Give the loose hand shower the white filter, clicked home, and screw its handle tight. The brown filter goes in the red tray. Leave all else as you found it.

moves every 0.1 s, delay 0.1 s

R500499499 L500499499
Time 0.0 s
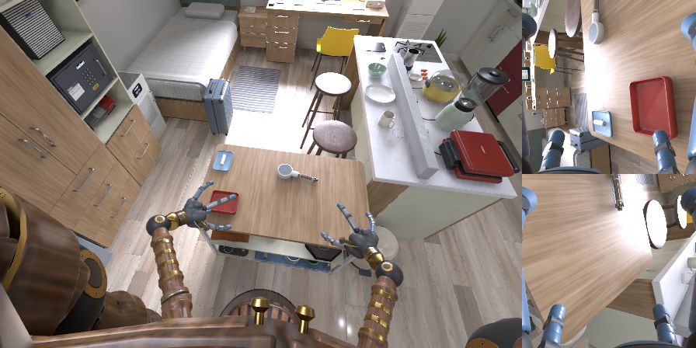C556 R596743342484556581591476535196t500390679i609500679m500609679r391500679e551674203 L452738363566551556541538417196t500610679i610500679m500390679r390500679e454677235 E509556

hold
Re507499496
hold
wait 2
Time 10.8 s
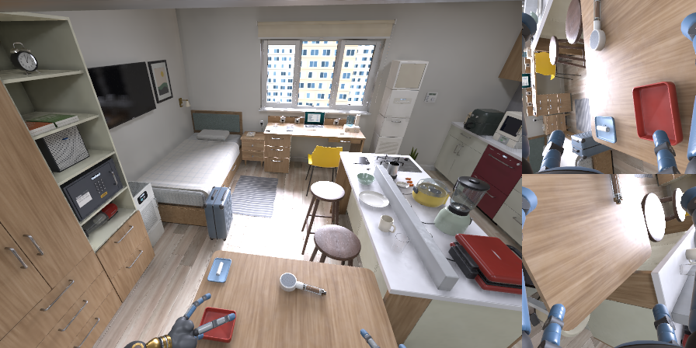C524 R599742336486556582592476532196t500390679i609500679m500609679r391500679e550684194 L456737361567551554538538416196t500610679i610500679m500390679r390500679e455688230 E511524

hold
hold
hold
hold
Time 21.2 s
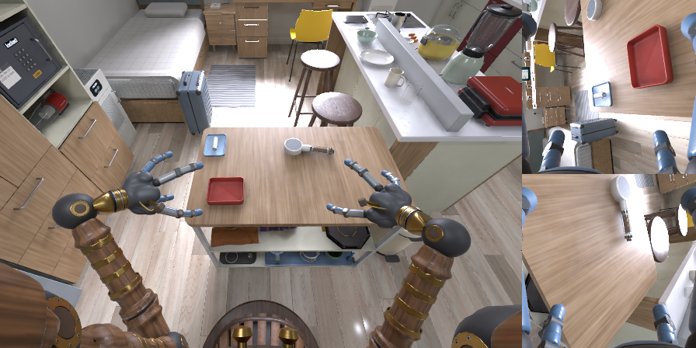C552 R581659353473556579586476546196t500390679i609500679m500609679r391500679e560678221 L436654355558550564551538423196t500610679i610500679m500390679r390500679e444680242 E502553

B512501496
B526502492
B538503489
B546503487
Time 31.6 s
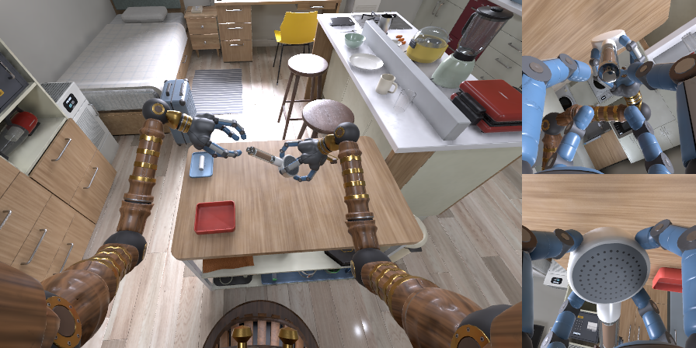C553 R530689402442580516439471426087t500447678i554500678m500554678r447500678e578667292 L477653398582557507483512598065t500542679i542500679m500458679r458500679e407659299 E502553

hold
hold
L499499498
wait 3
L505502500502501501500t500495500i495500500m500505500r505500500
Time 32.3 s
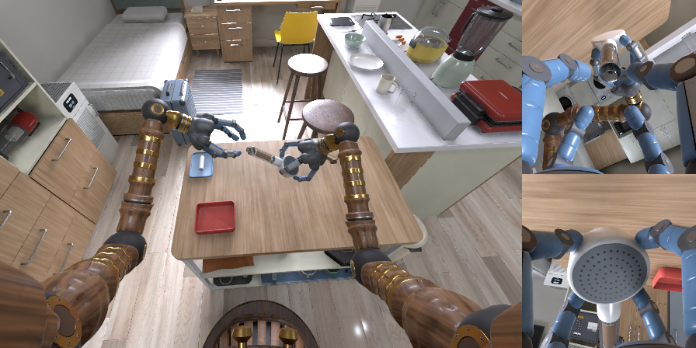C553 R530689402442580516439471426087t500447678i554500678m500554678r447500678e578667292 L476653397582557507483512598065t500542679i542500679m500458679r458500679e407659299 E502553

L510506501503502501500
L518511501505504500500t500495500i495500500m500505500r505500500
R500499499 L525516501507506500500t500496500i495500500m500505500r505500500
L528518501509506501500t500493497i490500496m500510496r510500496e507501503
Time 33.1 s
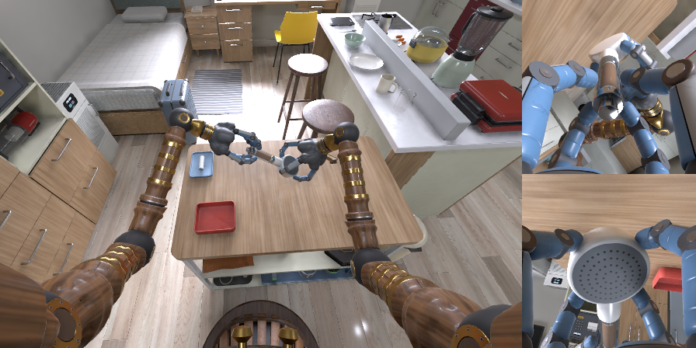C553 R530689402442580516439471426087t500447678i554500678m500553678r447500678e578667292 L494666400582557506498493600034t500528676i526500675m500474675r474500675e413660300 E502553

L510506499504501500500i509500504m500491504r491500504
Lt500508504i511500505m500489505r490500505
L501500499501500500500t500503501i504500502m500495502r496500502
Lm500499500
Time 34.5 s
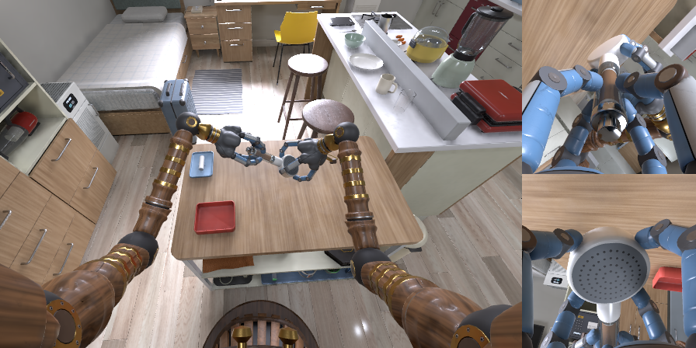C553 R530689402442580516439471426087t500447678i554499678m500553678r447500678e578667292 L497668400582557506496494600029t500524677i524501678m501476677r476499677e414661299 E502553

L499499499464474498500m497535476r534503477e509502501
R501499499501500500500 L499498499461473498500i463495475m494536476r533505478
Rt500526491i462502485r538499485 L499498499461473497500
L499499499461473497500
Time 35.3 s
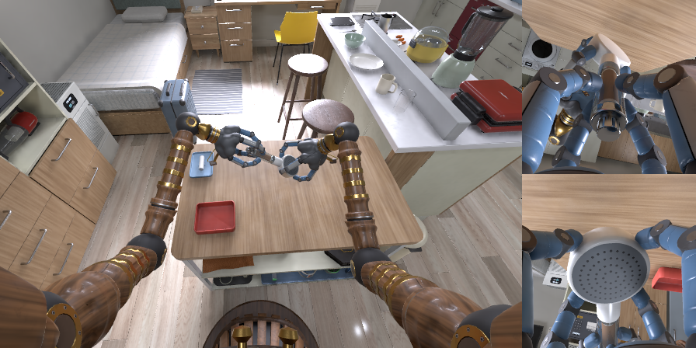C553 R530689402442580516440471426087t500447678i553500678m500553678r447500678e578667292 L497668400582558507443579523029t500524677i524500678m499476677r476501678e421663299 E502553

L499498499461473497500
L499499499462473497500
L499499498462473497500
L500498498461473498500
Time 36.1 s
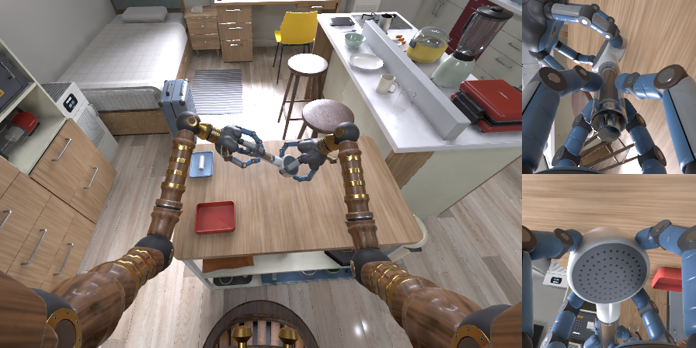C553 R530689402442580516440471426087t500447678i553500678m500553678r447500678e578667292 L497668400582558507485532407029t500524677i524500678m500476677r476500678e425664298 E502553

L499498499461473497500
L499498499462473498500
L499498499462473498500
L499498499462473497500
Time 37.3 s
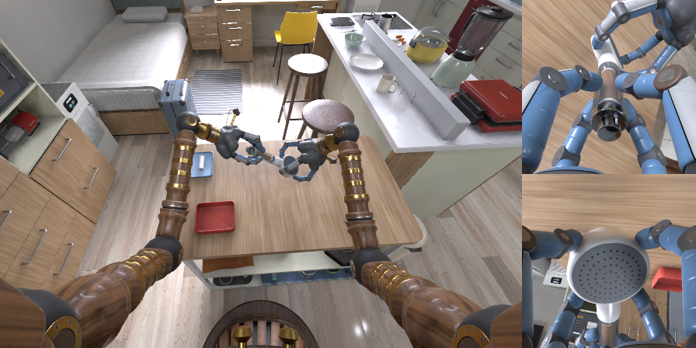C553 R530689402442580516440471426087t500447678i554499678m500553678r447500678e578667292 L497668400582558506555419522029t500524677i524500678m500476677r476500678e431665298 E502553

L499498499484488499500
hold
hold
L499499499502501500500t500480488i470500481m500529482r529501482
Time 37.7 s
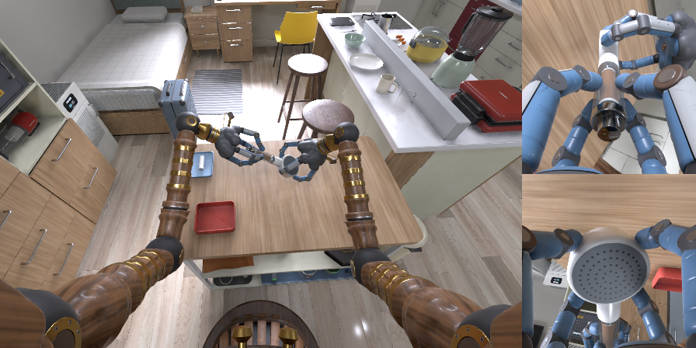C553 R530689402442580516439471426087t500447678i554499678m500553678r447500678e578667292 L497668400582557507548426547029t500524677i524500678m500476677r476500678e432665298 E502553

L499499499503502500500t500492496i488500494m500512494r512500494
L499498499504503500500t500501500i501500500m501500500r500499500
L499498499506504501500t500501500m500499500r499500500
L500499499512509501500t500501500i501500500m500499500r499500500
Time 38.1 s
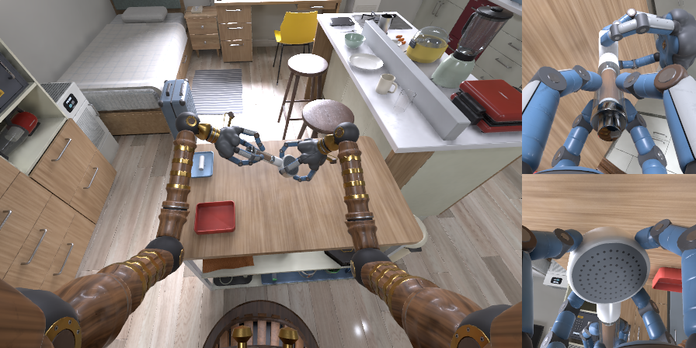C553 R530689402442580516439471426087t500447678i554499678m500553678r447500678e578667291 L497668400582557507550424542032t500526678i526500678m499474678r474500678e432665298 E502553

L500499499520514501500t500502499i501500499m500499499r499500499
L500499499528520502500t500504499i505501499m501496499r496500499
L500499498535524502500t500505501i506501500m501495500r494499500
L500499499538526502500m501495501
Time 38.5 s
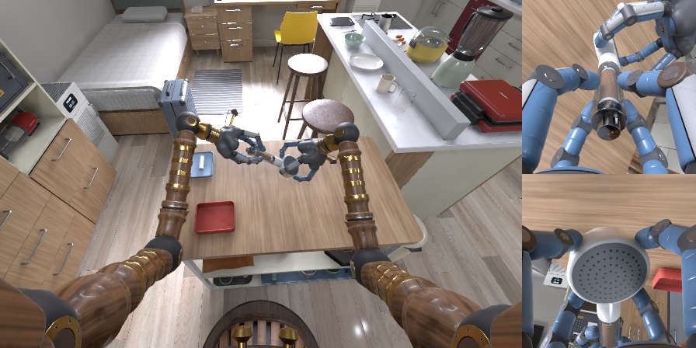C553 R530689402442580516439471426087t500447678i554499678m500553678r447500678e578667291 L497668400581558506558418501039t500529677i529500678m499471677r471501678e430665298 E502553

L499499499538527502500t500502501
R500498499 L500499499538527503500m500499501
L500500499538527503500t500501500
L500499499538527502500
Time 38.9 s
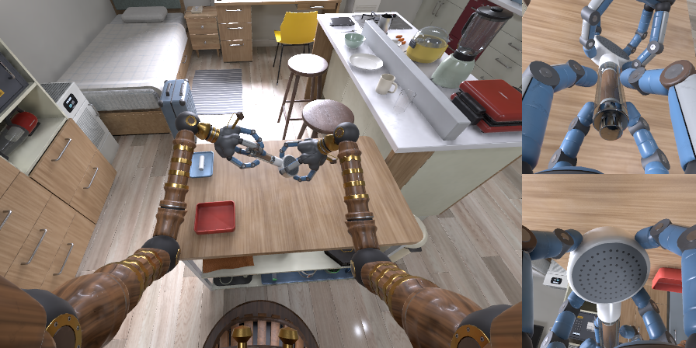C553 R530689402442580516439472426087t500447678i554499678m500553678r447500678e578667292 L497668400581558507548440436045t500532678i532500678m500467679r467500678e429665298 E502553

L500499498538527502500e492497503
L500499499539527502500
L499499499539527502500
L500499499538527503500
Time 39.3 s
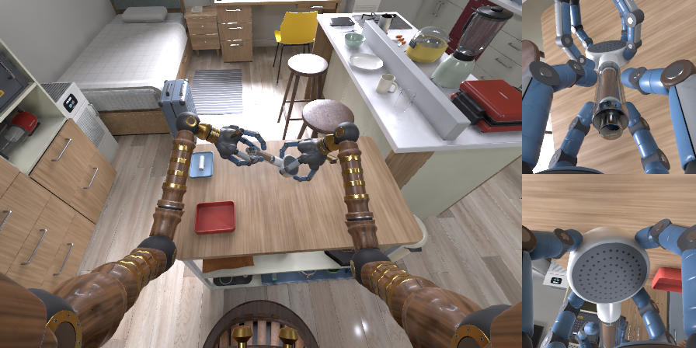C553 R530689402442580516439472426087t500447678i554499678m500553678r447500678e578667292 L497668400582557507514491401046t500532678i532500678m500467679r467500678e426665298 E502553

Ri462502485m501462484 L500499499538526503500
L500499499538527503500
L500499499538527502500e489496504
L500498499538527502500e478493505
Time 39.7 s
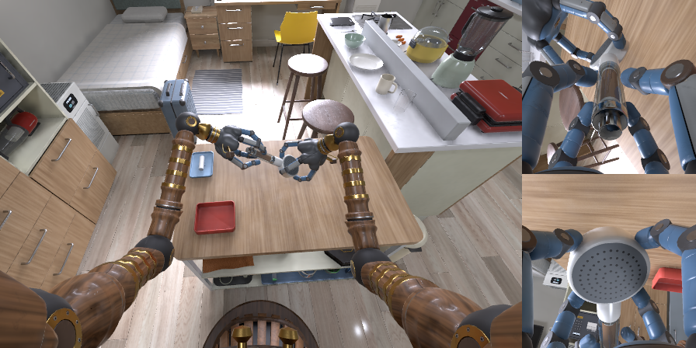C553 R530689402442580516439472426087t500447678i554499678m500553678r447500678e578667292 L497668400582558506474546415046t500532678i532500678m500467679r467500678e423664299 E502553

L499499499538527503500
L499499499538527503500
L500499498538527502500e493497502
L500499498538527502500
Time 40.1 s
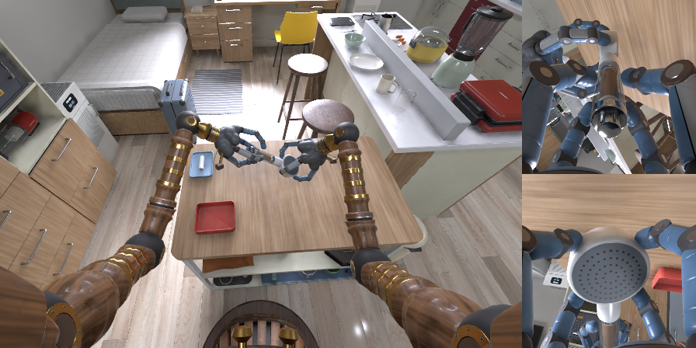C553 R530689402442580516439472426087t500447678i554499678m500553678r447500678e578667292 L497668400581558506446579470046t500532678i532500678m500467679r467500678e417662299 E502553

L500499499539526502500
L500499499539526502500
L500499499538527503500
Rr538499484 L500499499538527503500
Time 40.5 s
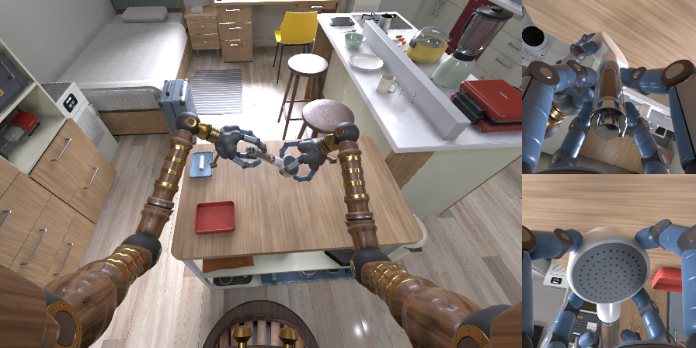C553 R530689402442580516439472426087t500447678i554499678m500553678r447500678e578667292 L497668400582557507445574540046t500532678i532500678m500467679r467500678e415661299 E502553

L500499499538527502500e492496503
L500499499538527502500e484492504
L500498499539526502500e470485507
L499499498539526502500e463480508
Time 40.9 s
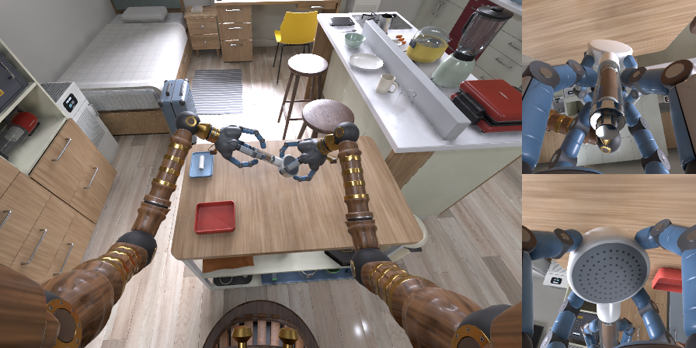C553 R530689402442580516439472426087t500447678i554499678m500553678r447500678e578667292 L497668400582557506471532590046t500532678i532500678m500467679r467500678e408658300 E502553

L498500498531521502500e470482508
L499499499515511501500
hold
L501499498500500500500
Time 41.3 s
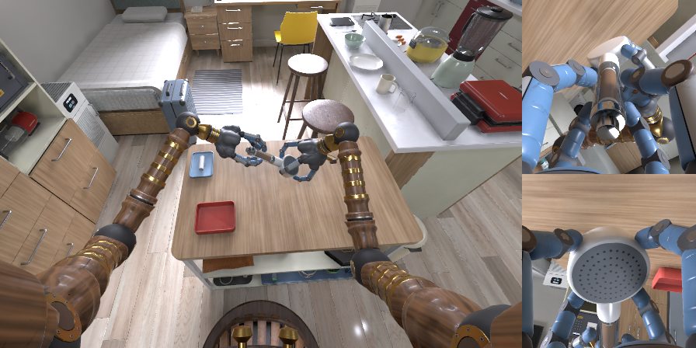C553 R530689402442580516439472426087t500447678i554499678m500553678r447500678e578667292 L497668400582557506494497600046t500532678i532500678m500467679r467500678e400654302 E502553

hold
hold
L500499499499499500500t500496501i496500501m500505500r504500501
L500499499498499500500t500491501i491500501r510500501
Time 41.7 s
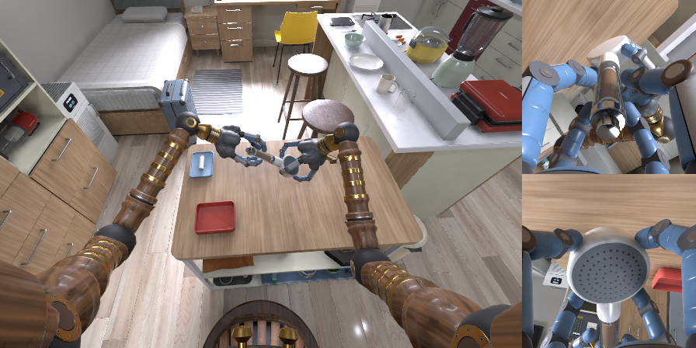C553 R530689402442580516439472426087t500447678i554499678m500553678r447500678e578667292 L497668400582557507494497600045t500532678i532500678m500468679r467500679e400654302 E502553

L501499499497498500500t500495500i495500500m500505500r505500500
L501499499494496500500t500495499i494500499m500506499r506500499
L500499499488491499500t500496498i495500497m500504498r505500497
L500499499481486499500t500491496i487499494m500511495r513500494
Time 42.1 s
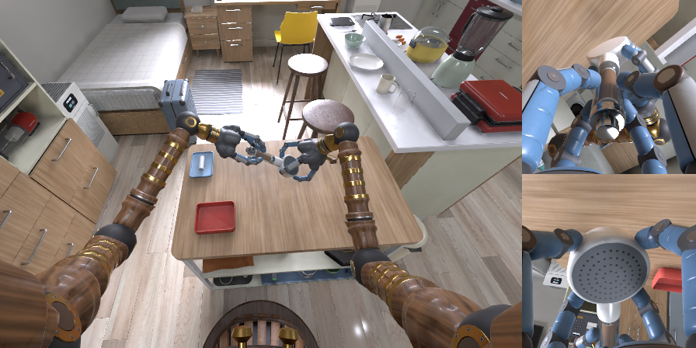C553 R530689402442580516439472426087t500447678i554499678m500553678r447500678e578667292 L497668400582558506489505599033t500526679i527501679m500473679r474500679e401654302 E502553

L500498499472480498500t500487493i480499490m500518490r519500490e519510499
L500498499465475497500t500482490i474499485m500524486r525501485e533516496
L501500498462473497500t500481489i472499483m500527484r527501484
L500499498461473498500t500480489i471499483m500528484r529501483
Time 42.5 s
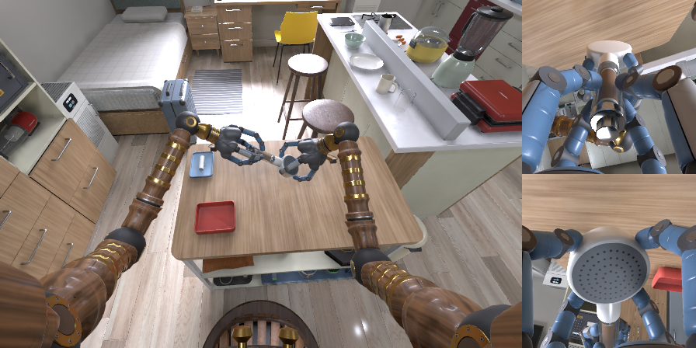C553 R530689402442580516440471426087t500447678i554500678m500553678r447500678e578667292 L497668400582557507460548578030t500523678i525500678m500474678r476500678e410660299 E502553

L499499499461473498500i470499482m500529483r530501482
L499499499461473497500t500480488m500529482
L500498499461473497500
L500498499461473498500t500480489m500529483
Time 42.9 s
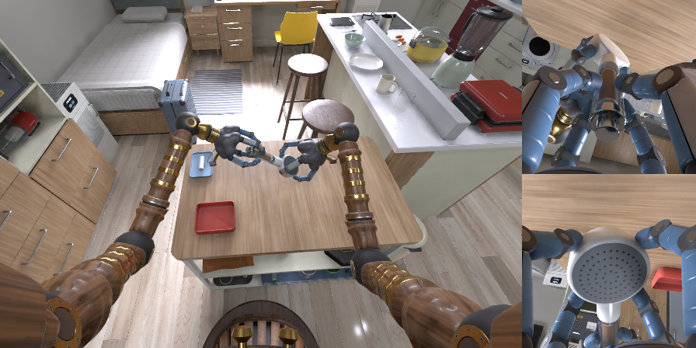C553 R530689402442580516440471426087t500447678i554500678m500553678r447500678e578667292 L497668400582557507443580518029t500523678i525500678m500475678r476500678e413661299 E502553

L500499499461473498500
L500499499461473497500
L499498499462473497500
L499498499462473498500
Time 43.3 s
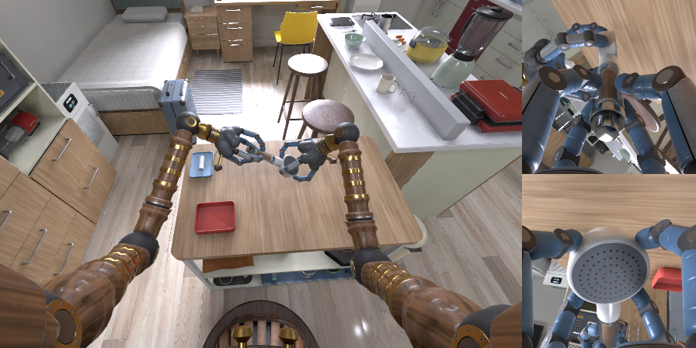C553 R530689402442580516440471426087t500447678i554500678m500553678r447499678e578667292 L497668400582557506454572449029t500523678i525500678m500475678r476500678e415662299 E502553

L499498499461473498500
L500499499461473497500t500481489i471500483m500528484r529501483
L500499499461472497500e502500501
L500499498461472498500
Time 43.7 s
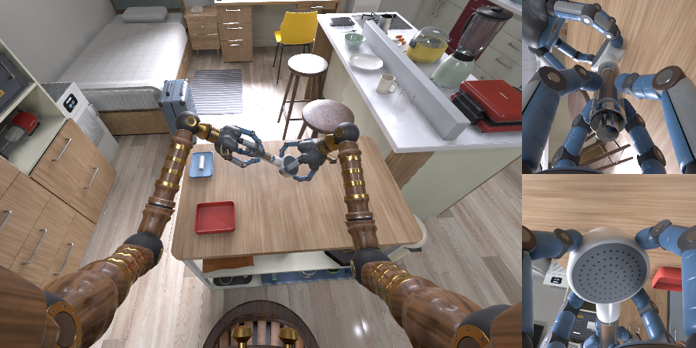C553 R530689402442580516439471426087t500447678i554500678m500553678r447499678e578667292 L497668400582557506487528405029t500523678i525500678m500475678r476500678e418662299 E502553

L499498499462473498500
L499498499462473497500
L499499499461473497500
L500499499461473497500
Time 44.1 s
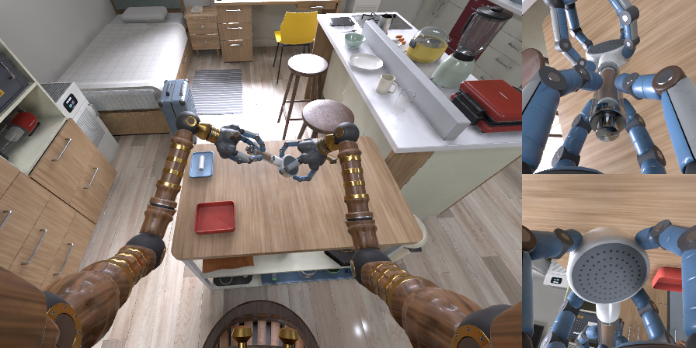C553 R530689402442580516439471426087t500447678i553500678m500553678r447499678e578667292 L497668400582557506528471409029t500523678i525500678m500475678r476500678e420663299 E502553

L500499499461472498500
L499499498461472498500
L499499498462473497500e502500502
L500499499462473497500
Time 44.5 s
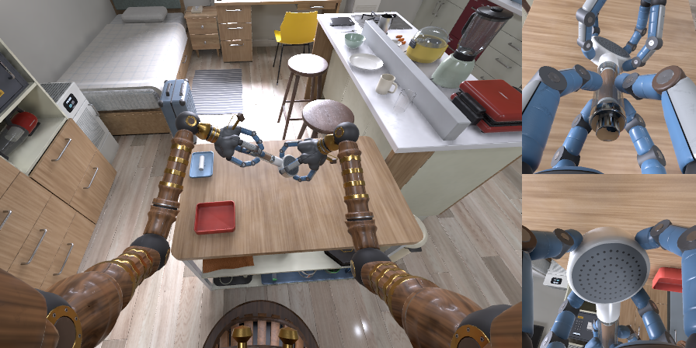C553 R530689402442580516439471426087t500447678i554500678m500553678r447499678e578667292 L497668400582557506554427458029t500523678i525500678m500475678r476500678e422664298 E502553

L499498499461473498500
L499499499461473498500
L500499499462472498500
L500499498469477498500
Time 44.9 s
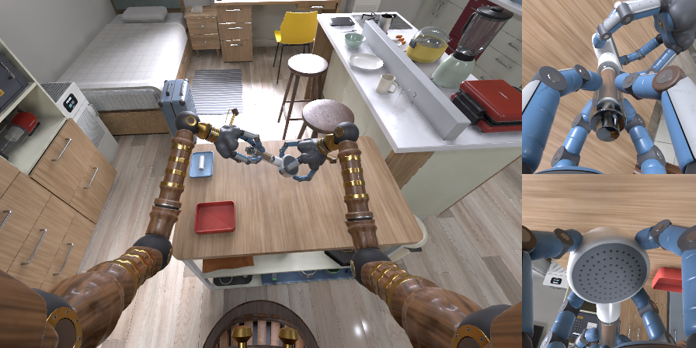C553 R530689402443580516439472426087t500447678i554500678m500553678r447499678e578667292 L496668400582557506554421528029t500523678i525500678m500475678r476500678e425664298 E502553

L499498498484489499500i472499483m499527484r528501483
L499499499
L499499499500500500500
hold
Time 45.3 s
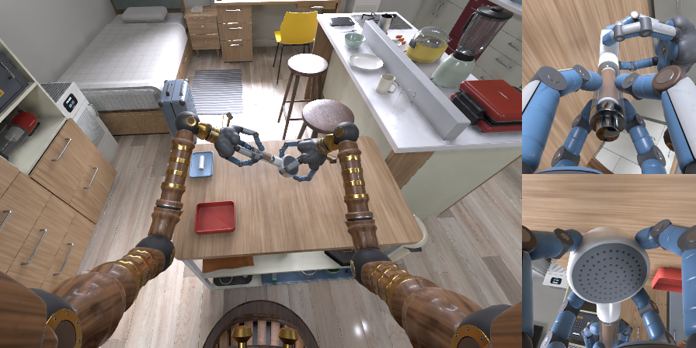C553 R530689402443580516439472426087t500447678i554500678m500553678r447500678e578667292 L497668400582557506546429553029t500523678i525500678m500475678r476500678e425664298 E502553

Lt500489495i484500492m500516492r516501492
L500498499502501500500t500499499i498500499m500502499r502500499
L500499499503502500500t500501500i501500500m500499500r499500500
L500499499504503501500t500501500i501500500m500499500r499500500
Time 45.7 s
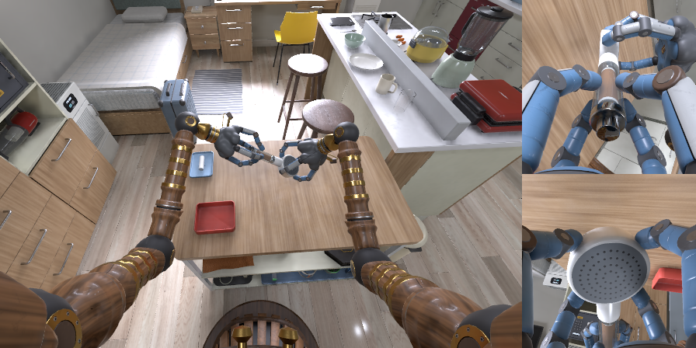C553 R530689402442580516439472426087t500447678i554500678m500553678r447500678e578667292 L497668400582557507547427550033t500525679i526500679m499473678r474500679e425664298 E502553

L500499499508506501500t500501499i501500499m500498499r499500499
L500499499515511501500t500502499i502500499r498500499
L499499499523516501500t500506500i506500500m501494500r494499500e490496503
L499499499532522502500t500506501m501495501
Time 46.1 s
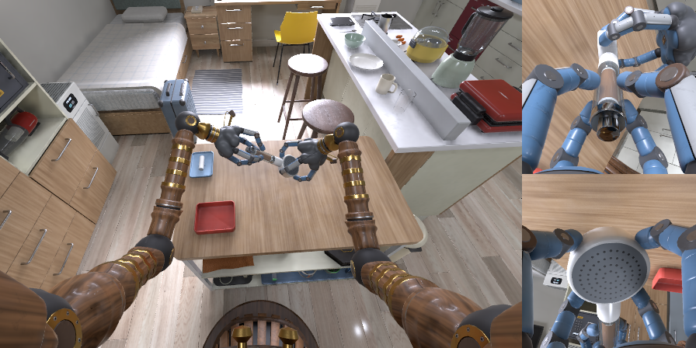C553 R530689402442580516439472426087t500447678i554499678m500553678r447500678e578667292 L496668400582557506554420525038t500528678i529500678m499470678r471500678e423664298 E502553

L499499499537526502500m501497501
L501499498539527502500e493497503
L501499498539527503500
L500499499539527503500
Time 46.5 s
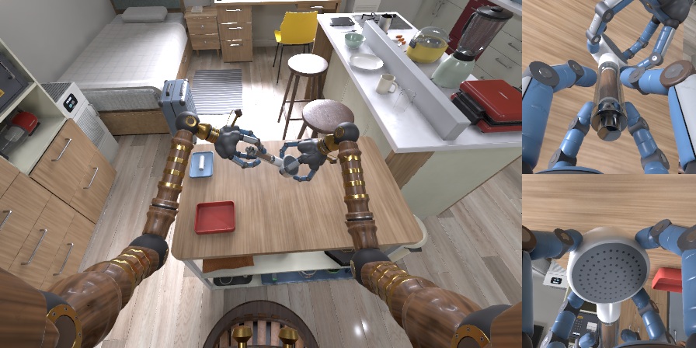C553 R530689402442580516439472426087t500447678i554499678m500553678r447500678e578667292 L497668400581558507554428457045t500532679i533500678m500467679r468500679e420663298 E502553

L500499499539528502500
L499499499539528502500
L500499499539527503500
L500499499539527503500e492496504
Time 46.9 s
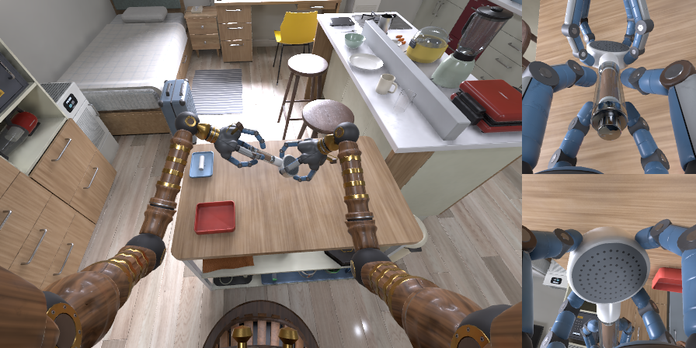C553 R530689402442580516439472426087t500447678i554499678m500553678r447500678e578667292 L497668400582557507527472408045t500532679i533500678m500467679r468500679e419663299 E502553

L500499499539528503500
L499499499539528502500
L500499498539527502500
L500499499539527503500
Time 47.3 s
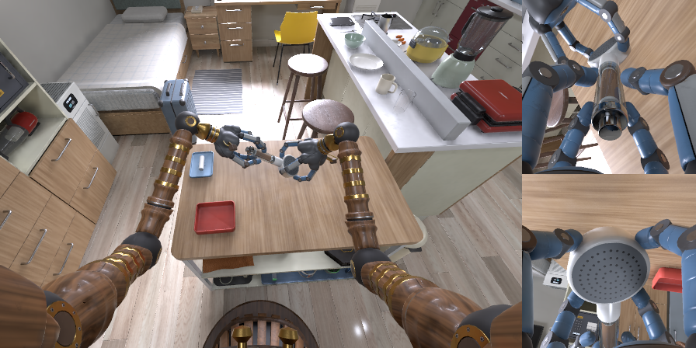C553 R530689402442580516439472426087t500447678i554499678m500553678r447500678e578667292 L496668400582557507487531406045t500532679i533500678m500467679r468500679e416662299 E502553

L501499499539527503500
L500499499539528503500
L500499499539528503500e492495504
L500499499539527502500
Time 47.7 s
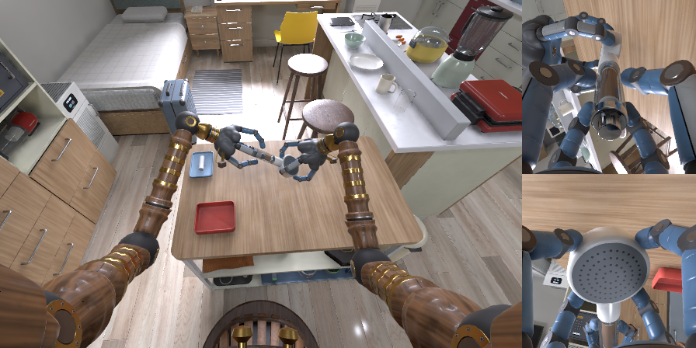C553 R530689402442580516439472426087t500447678i554499678m500553678r447500678e578667292 L497668400581558506452573452045t500532679i533500678m500467679r468500679e413661300 E502553

L499499499538527502500
L500499498539527503500
L500499499539527503500
L500499499539527503500e492495504
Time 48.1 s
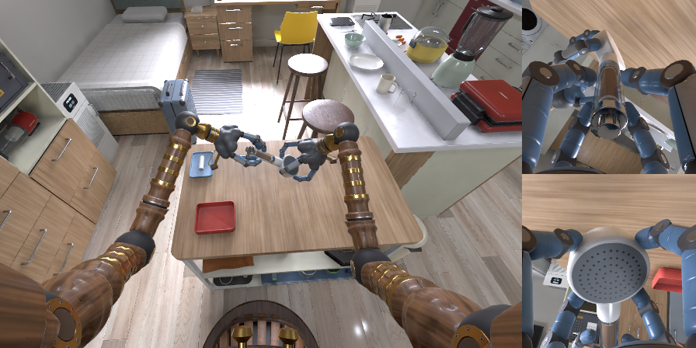C553 R530689402442580516439472426087t500447678i554499678m500553678r447500678e578667292 L496668400582557507443579521045t500532679i533500678m500467679r468500679e412660300 E502553

L500499499539527502500
L500499498539528502500
L500499499539527503500
L500499499539527503500e490494504
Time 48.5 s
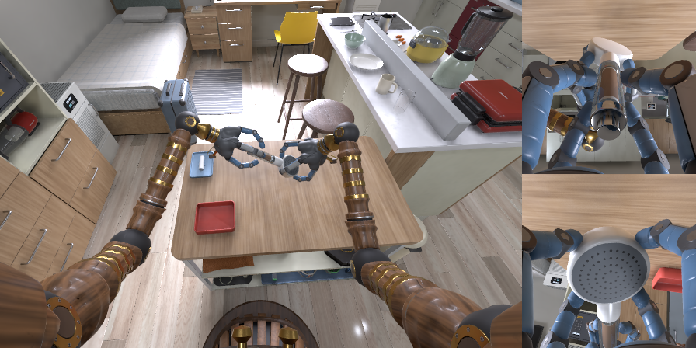C553 R530689402442580516439472426087t500447678i554499678m500553678r447500678e578667292 L496668400582557507462545580045t500532679i533500678m500467679r468500679e409659300 E502553

L501499499539527502500e476485507
L500499499538527502500e467479509
L498499498526518502500
hold
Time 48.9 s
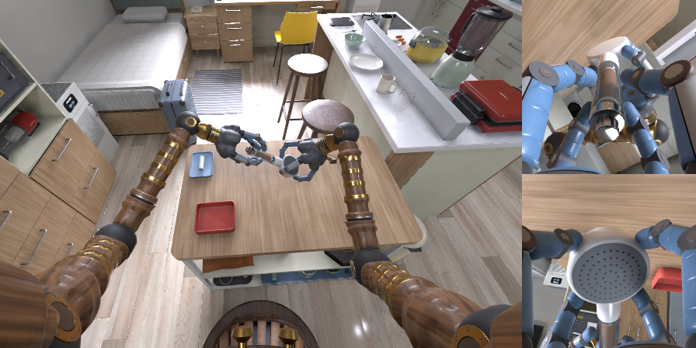C553 R530689402442580516439472426087t500447678i554499678m500553678r447500678e578667291 L497668400581558507495496600045t500532679i533500678m500467679r468500679e399653302 E502553

hold
L501499499500500500500
hold
Lt500498500i499500500m500501500r501500500
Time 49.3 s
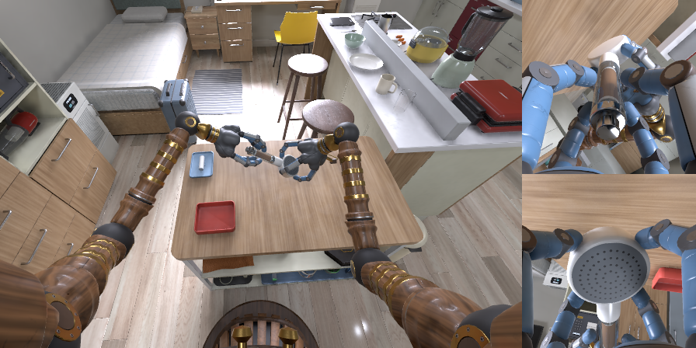C553 R530689402442580516439472426087t500447678i554499678m500553678r447500678e578667292 L497668400581558507496495600045t500532679i533500678m500467679r468500679e399653302 E502553

L500499499499499500500t500495500i494500500m500507500r505500500
L500499499498499500500t500495500i490500500m500509500
L500499499497498499500t500495500i496500500m500505500r505500500
L500499499495496499500t500495500i495500500m500504500r505500500e498498503
L500499498489492499500t500498499i497500499m500503499r502500499
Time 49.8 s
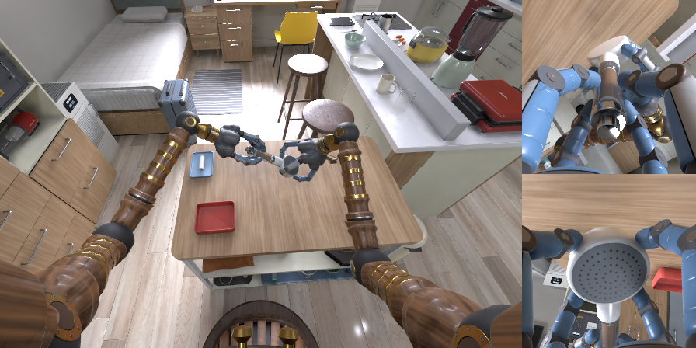C553 R530689402442580516439472426087t500446678i554499678m500553678r447499678e578667292 L496668400582557506493499600034t500526679i527500679m500473679r473500679e399653302 E502553

L500499499483488499500t500490495i484500492m499517492r514501493
L501499499474482499500t500483490i473500484m499528484r525501485e518508499
L501498499466476498500t500479488i469499481m499532480r529501482e533516496
L501499498462473498500t500480488m499530481r528500483e529514496
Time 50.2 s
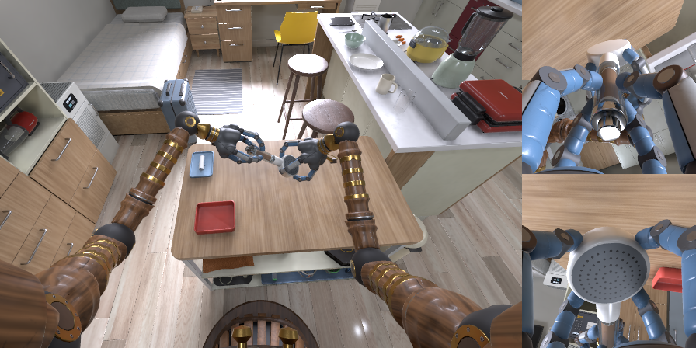C553 R530689402442580516439471426087t500447678i554500678m500553678r447499678e578667292 L497668400582557506472530591029t500525678i524501678m501476678r475500677e406657301 E502553

L500500498461472498500t500480488i470498481m499531481r528500483
L500499499461472497500t500479488i469498481m499532480r529500482
L499499499461473497500t500479487i468499480m499533479r530501481
L499499499461473497500
